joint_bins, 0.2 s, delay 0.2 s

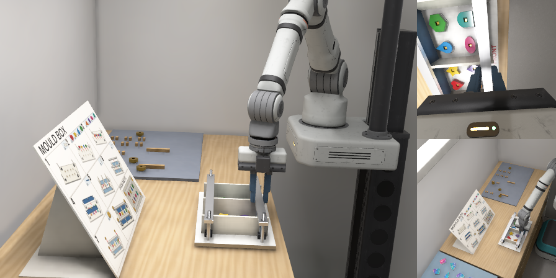R joints -65 47 91 0 42 -25, 313 536 71, 0 0 -100, -100 0 0, 19. Torso joints 586. Base. Camera 431 1721 537, 1 -96 -27, -100 -2 4

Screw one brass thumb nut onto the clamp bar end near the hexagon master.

128 125 128 128 131 128 80 128 128 128 128
